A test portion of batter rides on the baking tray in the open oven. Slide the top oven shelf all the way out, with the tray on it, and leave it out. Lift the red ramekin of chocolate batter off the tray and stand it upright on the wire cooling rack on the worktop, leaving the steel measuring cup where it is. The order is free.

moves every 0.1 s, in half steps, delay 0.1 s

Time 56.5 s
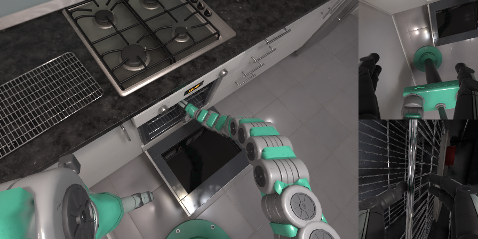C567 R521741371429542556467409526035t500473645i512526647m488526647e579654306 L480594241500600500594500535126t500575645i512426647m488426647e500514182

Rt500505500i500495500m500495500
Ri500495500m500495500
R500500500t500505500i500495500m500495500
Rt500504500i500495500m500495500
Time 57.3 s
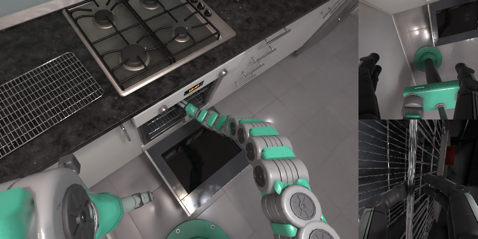C567 R521741371429542556467409526018t500482645i512516647m488516647e579654306 L480594241500600500594500535126t500575645i512426647m488426647e500514182

Ri500495500m500495500
Ri500494500m500494500
Ri500499500m500497500
R500502500t500511497i500493497m500493497
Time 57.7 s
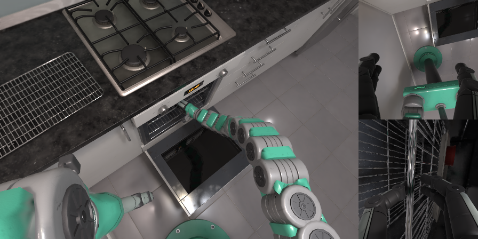C567 R521741371429542556467409526014t500480646i512511647m488511647e579654306 L480594241500600500594500535126t500575645i512426647m488426647e500514182

Rt500520492i500486493m500486493
Rt500526487i500480489m500480489
R502500498
R510500486t500524488i500480490m500480490
R523500471
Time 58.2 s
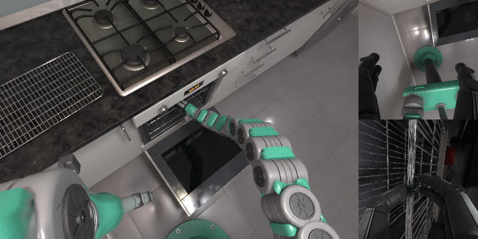C567 R521741371429542557467409526008t500485644i512509646m488509646e579655306 L480594241500600500594500535126t500575645i512426647m488426647e500514182

R535500453
R545500441
R554500429
R558500425
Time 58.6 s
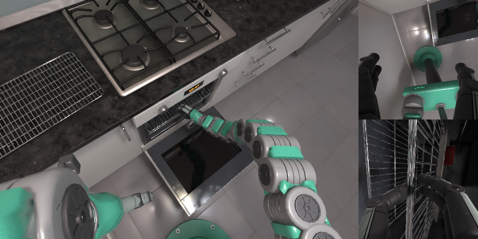C567 R528741361429541557468409525008t500485644i512509646m488509646e586652303 L480594241500600500594500535126t500575645i512426647m488426647e500514182

R562502419
R562500419
R560500421
R558500423
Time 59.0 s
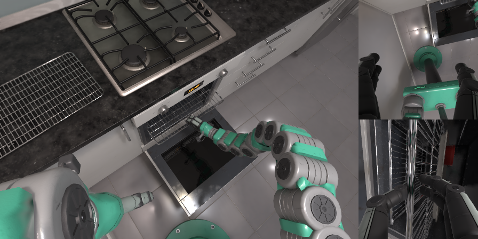C567 R542741344429541557468409525007t500485644i512509646m488509646e603650298 L480594241500600500594500535126t500575645i512426647m488426647e500514182

R556500425e591500462
R552500433
R539500449
R527500463
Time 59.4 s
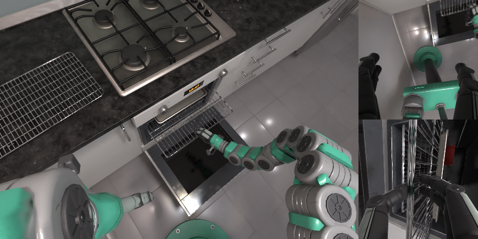C567 R554741328429541557468409525007t500485644i512509646m488509646e622652291 L480594241500600500594500535126t500575645i512426647m488426647e500514182

R521500470
R519500474
R517500478
R514500482
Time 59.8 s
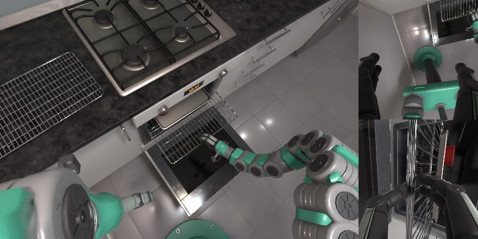C567 R559741321429541557468409525007t500485644i512509646m488509646e631654286 L480594241500600500594500535126t500575645i512426647m488426647e500514182

R508500488
hold
hold
R502500496t500513495i500490496m500490496 L500500500
R500500500t500500499i500499500m500499500
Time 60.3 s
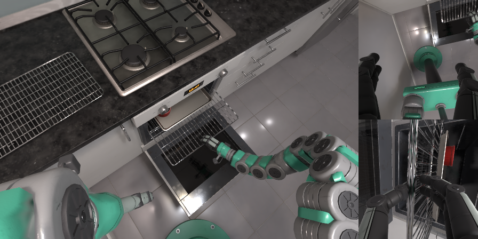C567 R560741319428541557468409525008t500485645i512509646m488509646e634654285 L480594241500600500594500535126t500575645i512426647m488426647e500514182

Rt500499500i500501500m500501500
Rt500499500i500501500m500501500
Rt500499500i500502500m500502500 L500500500
R500500502t500498499i500502499m500502499
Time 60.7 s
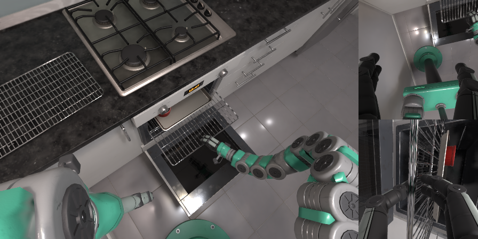C567 R560741319429542556467409526013t500482645i512512647m488512647e634653285 L480594241500600500594500535126t500575645i512426647m488426647e500514182

Rt500491500i500512500m500512500
R502500500t500484500i500517500m500518500
R514496488500494500500t500482500i500520500m500520500
R531492477500488500500t500482500i500519500m500519500
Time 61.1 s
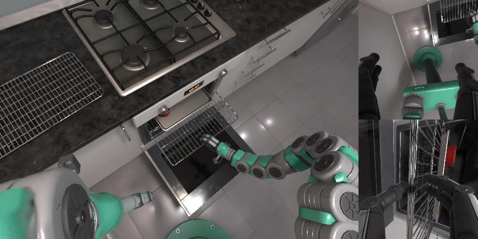C567 R560741318429542556467409526037t500471645i512524646m488525647e634653285 L480594241500600500594500535126t500575645i512426647m488426647e500514182

R539484475498486502500t500482500i500519500m500518500
R535468479494484506500t500482500i500519500m500518500
R522440497486486514500t500482500i500519500m500519500
R506420516478490519500t500483500i500518500m500519500
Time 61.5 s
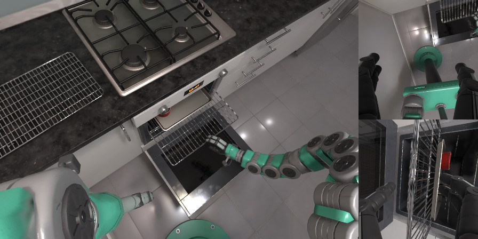C567 R568735313422541547467409525081t500449645i512547647m488546647e646650285 L480594241500600500594500535126t500575645i512426647m488426647e500514182

R491426530474496519500i500514500m500514500
R479450534470500519500t500493500
R469474539468502519500t500498500
R465492541468506517500
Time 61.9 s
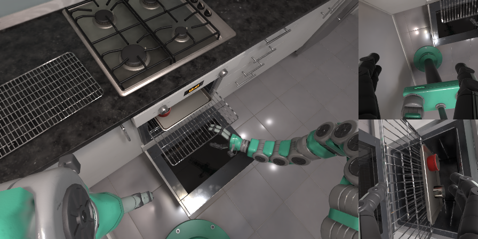C567 R565721320415538537479413544111t500435646i512563647m488563647e645635292 L480594241500600500594500535126t500575645i512426647m488426647e500514182

R463500541468508515500t500501500
R463502541466508515500
R463500541466508513500
R463500539466508513500
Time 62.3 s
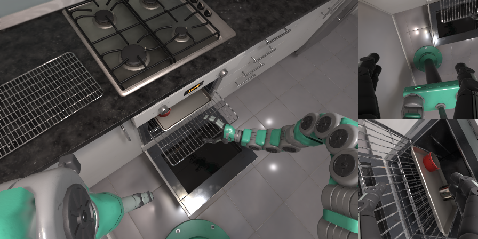C567 R557721329412537531491425566111t500435645i512563647m488563647e633634300 L480594241500600500594500535126t500575645i512426647m488426647e500514182

R463502539466510513500
R463504541468510511500
R463504539466508511500
R463502541466508511500
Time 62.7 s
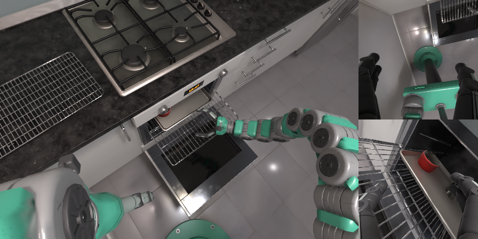C567 R548721338410536526502445583111t500435645i512563647m488563647e623635306 L480594241500600500594500535126t500575645i512426647m488426647e500514182

R463500541466508511500
R463500539466508509500
R463498541466508509500
R463500539464508509500
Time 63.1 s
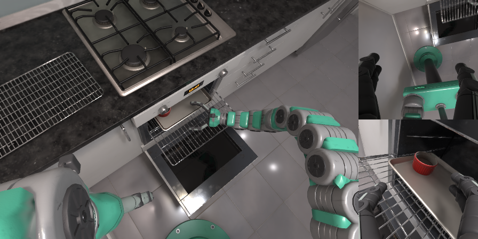C567 R540721347409535521509469595111t500435645i512563647m488563647e615638311 L480594241500600500594500535126t500575645i512426647m488426647e500514182

R465502539466508509500
R469502535468508507500
R475500529476506505500
R484502518484504504500
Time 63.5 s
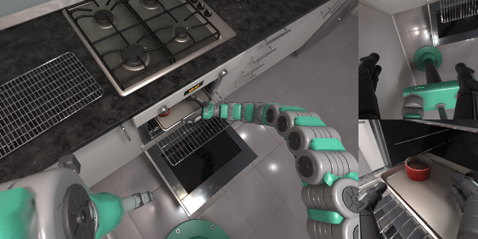C567 R532721355408535516515494599111t500435645i512563647m488563647e609642314 L480594241500600500594500535126t500575645i512426647m488426647e500514182

R492500510492502502500
hold
hold
hold
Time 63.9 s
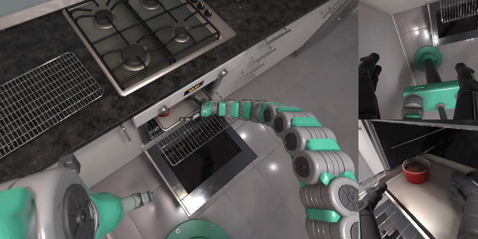C567 R530721357407534515516500599111t500435645i512563647m488563647e607644315 L480594241500600500594500535126t500575645i512426647m488426647e500514182

hold
R484508502
R466514503
R448520505
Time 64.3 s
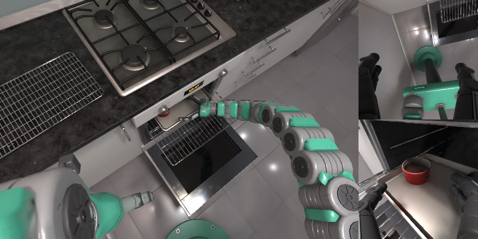C567 R528723357407534515516500599111t500435645i512564647m488563647e606645315 L480594241500600500594500535126t500575645i512426647m488426647e500514182

R436524510
R432526512
R434524510
R444522507
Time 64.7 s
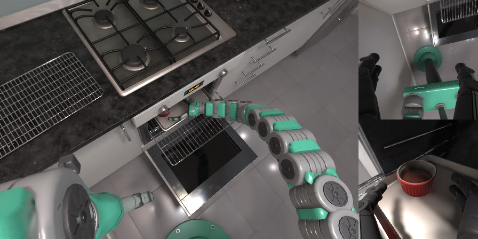C567 R514728359407534514515500599111t500435645i512564647m488563647e596652315 L480594241500600500594500535126t500575645i512426647m488426647e500514182

R452514509
R462512507
R472512503
R484508502
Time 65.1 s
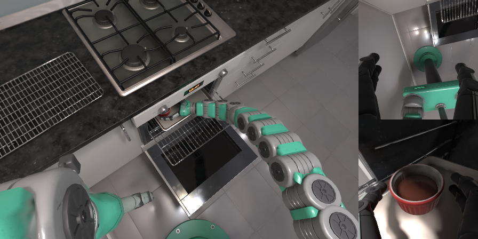C567 R504731361407534515516500599111t500435645i512564647m488563647e589658314 L480594241500600500594500535126t500575645i512426647m488426647e500514182

hold
hold
hold
Rt500503500i500498500m500499500
Rt500505500i500496500m500496500
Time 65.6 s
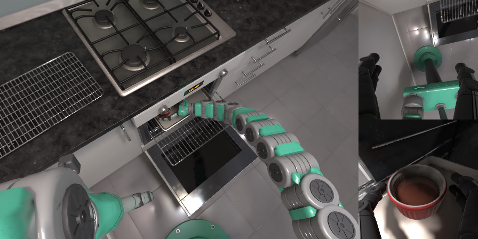C567 R503732361407534515516500599109t500437646i512563647m488563647e587660314 L480594241500600500594500535126t500575645i512426647m488426647e500514182

hold
Rt500503500i500496500m500496500
Rt500502500i500496500m500496500
Rt500502500i500496500
Rt500502500i500496500m500496500
Rt500503500i500496500m500496500
Rt500503500i500496500m500496500
Rt500503500i500495500m500496500
Rt500503500i500495500m500496500
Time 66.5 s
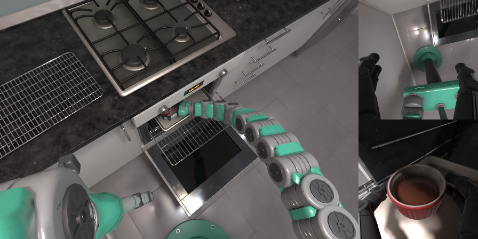C567 R503732361407534515516500599092t500444646i512553647m488553647e587660314 L480594241500600500594500535126t500575645i512426647m488426647e500514182

Rt500503500i500495500m500496500
Rt500503500i500495500m500496500
Rt500504500i500495500m500496500
Rt500499500i500500499m500496500
Ri500501500m500496500
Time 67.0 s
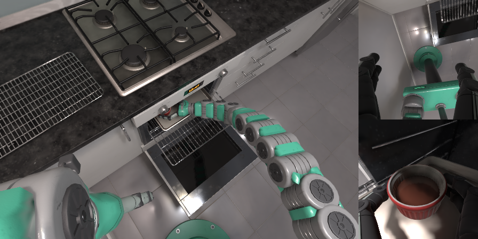C567 R503732361407534515516500599084t500447645i512548647m488548647e587660314 L480594241500600500594500535126t500575645i512426647m488426647e500514182

Rt500506500i500496500m500497500
Rt500518500i500487500m500489500
Rt500529497i500479498m500481498
Rt500530497i500477498m500477498
R502496500t500531496i500475497m500475497
R506480500
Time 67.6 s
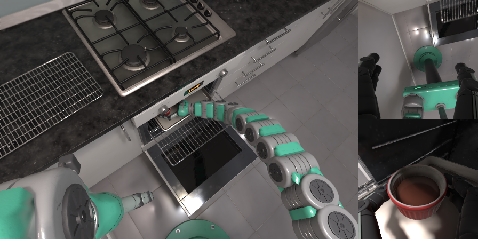C567 R503732361407534515516500599080t500449645i512547646m488546647e587660314 L480594241500600500594500535126t500575645i512426647m488426647e500514182

R514464498m500476497
R534458487
R557458477500502500500
R577464470
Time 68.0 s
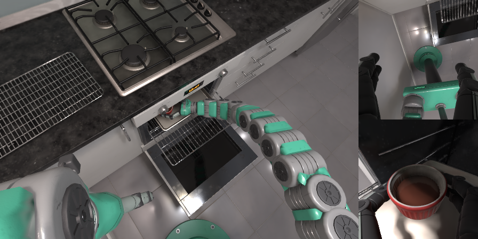C567 R507726359407534516517500599080t500449645i512547646m488546647e589652314 L480594241500600500594500535126t500575645i512426647m488426647e500514182

R591476460
R597478456498500500500
R595478456498502500500
R591468456
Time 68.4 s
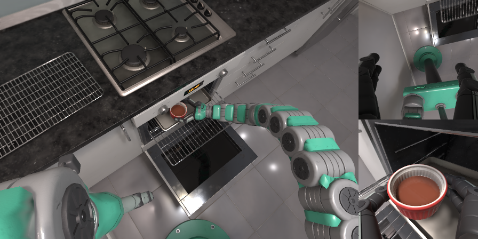C567 R526720351408534518519500598080t500449645i512547646m488546647e603639313 L480594241500600500594500535126t500575645i512426647m488426647e500514182

R581458450500500500500
R551434451
R517416452498500502500
R487406458498500502500
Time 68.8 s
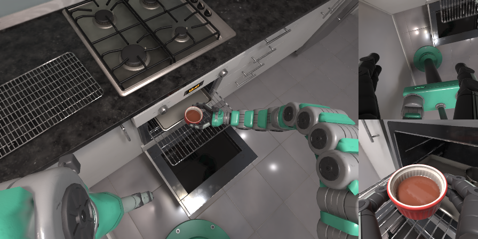C567 R542710341408535520521499598080t500449645i512547646m488546647e616626308 L480594241500600500594500535126t500575645i512426647m488426647e500514182

R467404463
R457402467e471408467
R455404469500500500500
R457406467
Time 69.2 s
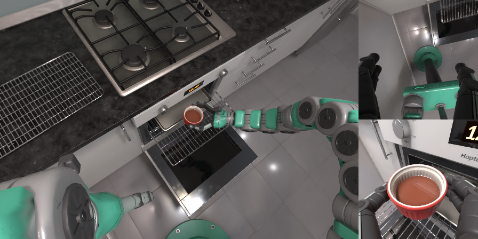C567 R536689332408534520522500598080t500449645i512547646m488546647e613605301 L480594241500600500594500535126t500575645i512426647m488426647e500514182

R457404469500500502500
R457406467
R455406469
R457406467500500500500
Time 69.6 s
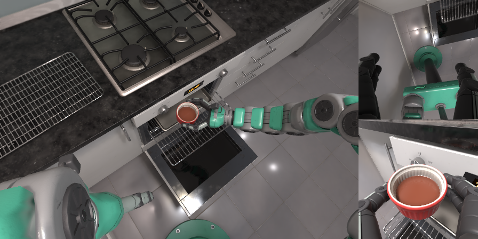C567 R527669325409534521523500597080t500449645i512547646m488546647e605586292 L480594241500600500594500535126t500575645i512426647m488426647e500514182

R457406467e475422445
R455406469500500502500
R451410471
R443414473500500500500
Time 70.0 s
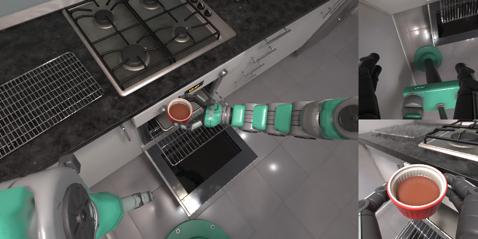C567 R517648318409534522524500597080t500449645i512547646m488546647e599568280 L480594241500600500594500535126t500575645i512426647m488426647e500514182

R431424478500502500500
R416440486
R406458494
R400474502
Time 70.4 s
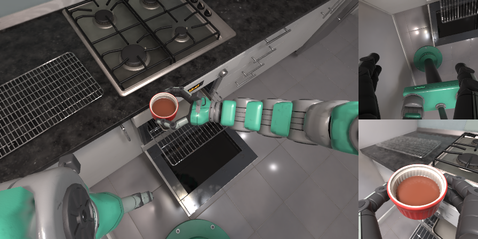C567 R502632313409535523525500597080t500450645i512547646m488546647e588556269 L480594241500600500594500535126t500575645i512426647m488426647e500514182

R396486509
R394498513500502500500
R394502515
R394502515
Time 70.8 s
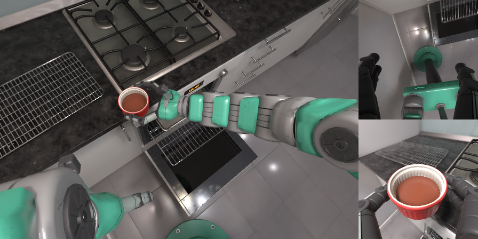C567 R479628315409535523524500597080t500450645i512547646m488546647e571556269 L480594241500600500594500535126t500575645i512426647m488426647e500514182

R396504515
R396504517502504502500
R394504515
R394504515
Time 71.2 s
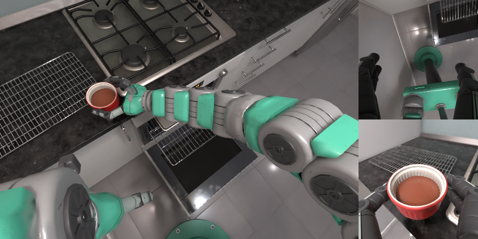C567 R455629318409535523525500597080t500450645i512547646m488546647e552562270 L480594241500600500594500535126t500575645i512426647m488426647e500514182

R396506515
R398504516
R400510518
R412514516
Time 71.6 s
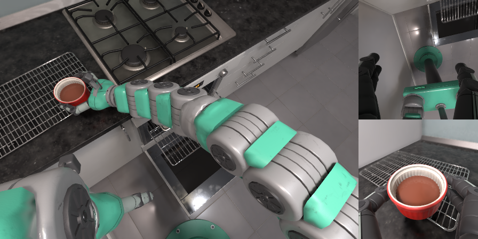C567 R432630321409535523525500597080t500450645i512547646m488546647e533570269 L480594241500600500594500535126t500575645i512426647m488426647e500514182

R424524512
R440518511
R458518509
R480510508
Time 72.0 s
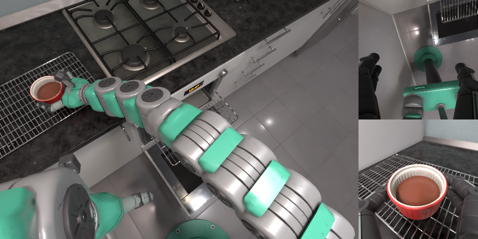C567 R414634324409535524525500597080t500449645i512547646m488546647e521581271 L480594241500600500594500535126t500575645i512426647m488426647e500514182

hold
hold
R500502500
hold
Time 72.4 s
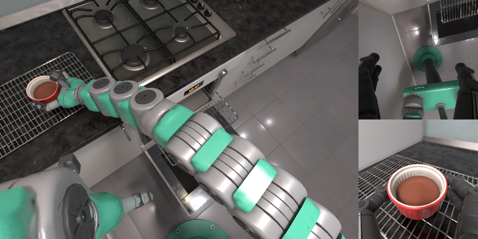C567 R412635325409534524526500597080t500449645i512547646m488546647e519584271 L480594241500600500594500535126t500575645i512426647m488426647e500514182

hold
R494514502
R488528504
R488528504
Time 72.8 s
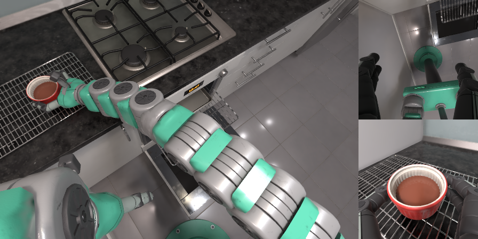C567 R411636325409534524526500597080t500449645i512547646m488546647e518585271 L480594241500600500594500535126t500575645i512426647m488426647e500514182

R494518502
R498514500
R500512500
R500508500
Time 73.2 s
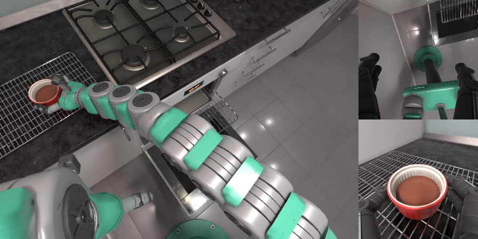C567 R409641325409534524526500597080t500449645i512547646m488546647e517590272 L480594241500600500594500535126t500575645i512426647m488426647e500514182

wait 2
Rt500520499i500484499m500484499
Rt500505500i500496500m500496500
Rt500499500i500501500m500501500
Rt500499500i500501500m500501500
Rt500499500i500502500m500502500
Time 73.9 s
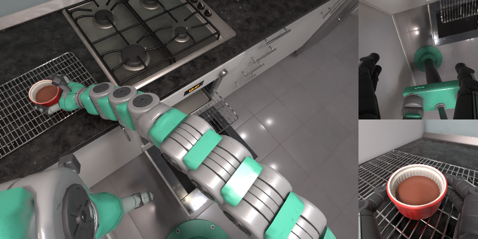C567 R409642325409534524526500597083t500448645i512548646m488547647e517590272 L480594241500600500594500535126t500575645i512426647m488426647e500514182

Rt500498500i500502500m500502500
Rt500494500i500507500m500507500
Rt500490500i500511500m500511500
Rt500493500
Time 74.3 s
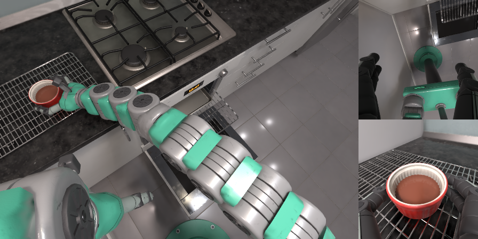C567 R409642325409534524526500597089t500445645i512551646m488550647e517590273 L480594241500600500594500535126t500575645i512426647m488426647e500514182

Rt500497500
hold
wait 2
Rm500501500
R504498498
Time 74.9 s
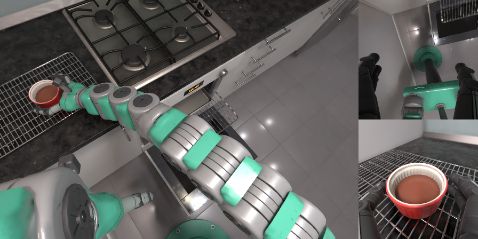C567 R409642325409534524526500597104t500439645i512560646m488559647e517590273 L480594241500600500594500535126t500575645i512426647m488426647e500514182

R522490495
R542480489
R560464485
R573458480
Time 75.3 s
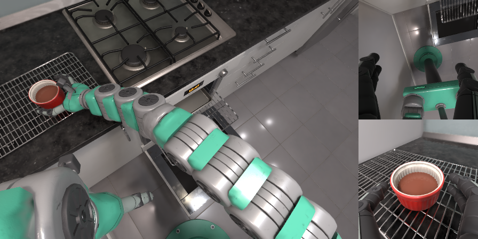C567 R414640324409534525526500597104t500439645i512560646m488560647e520585271 L480594241500600500594500535126t500575645i512426647m488426647e500514182

R577446478
R575450480
R556460483
R536472491
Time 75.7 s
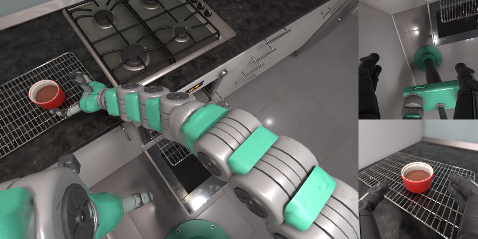C567 R430630320409533525527500596104t500439645i512560646m488560647e532570267 L480594241500600500594500535126t500575645i512426647m488426647e500514182

R518488496
R506498498
hold
hold
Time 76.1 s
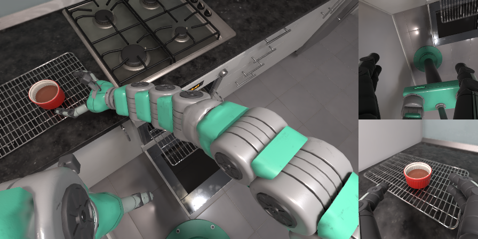C567 R435626318409534525526500597104t500439645i512560646m488560647e536565266 L480594241500600500594500535126t500575645i512426647m488426647e500514182

hold
hold
hold
hold
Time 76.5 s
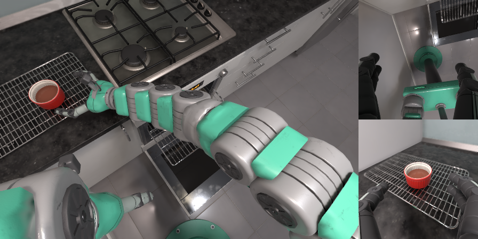C567 R435626318409534524526500597104t500439645i512560646m488560647e536565266 L480594241500600500594500535126t500575645i512426647m488426647e500514182

hold
hold
hold
hold
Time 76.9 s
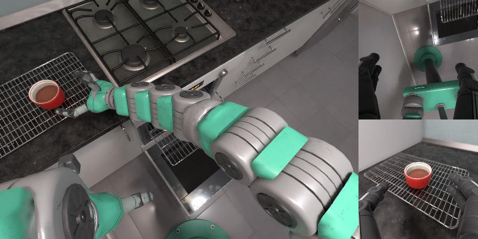C567 R435626318409534524526500597104t500439645i512560646m488560647e536565266 L480594241500600500594500535126t500575645i512426647m488426647e500514182

done
